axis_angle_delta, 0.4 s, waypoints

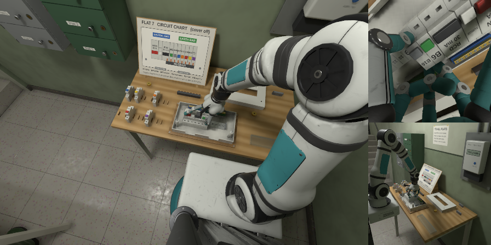R 406 168 74, 1 12 -99, 100 0 1, 28, tips 0 -49 148, 111 -36 130, 6 6 146, -6 6 146, 20 7 93. Base. Camera 1 200 761, 43 10 -90, 23 -97 0

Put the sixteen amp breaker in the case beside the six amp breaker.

position: -0.1 0.0 0.1; rotation: -0.22 -0.97 0.08 1.0; gripper: 1.4; thumb: 0.0 0.6 -0.2; index: 0.0 0.0 0.0; middle: -0.3 -0.2 -0.1; ring: 0.3 -0.2 -0.1; little: 0.0 0.0 0.0
base: 0.0 0.0 0.0
